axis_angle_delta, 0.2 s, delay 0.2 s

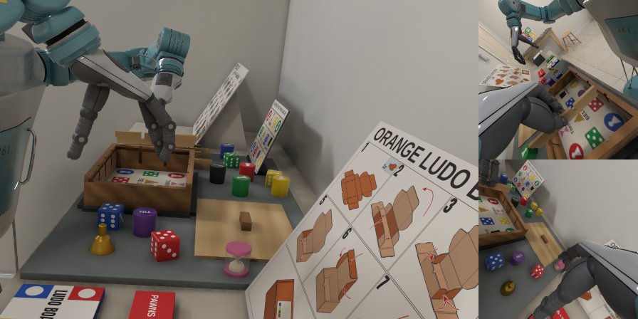R 455 -322 184, 0 0 -100, 94 34 0, 96, tips 15 -12 123, 21 106 124, 4 106 125. L 467 60 125, 0 0 -100, 2 100 0, 1, tips 16 -40 124, 21 -56 126, 5 -56 125. Base. Camera 557 -915 347, 10 96 -26, 99 -8 10

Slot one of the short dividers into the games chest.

right position: 0.0 0.0 0.0; rotation: 0.86 -0.49 0.17 0.1
left position: -0.8 -9.2 0.0; rotation: -0.40 -0.34 -0.85 0.9; gripper: 0.0; thumb: 0.2 -1.5 -0.6; index: -0.1 1.0 -0.3; middle: 0.0 0.6 -0.3
base: 0.0 0.0 0.0
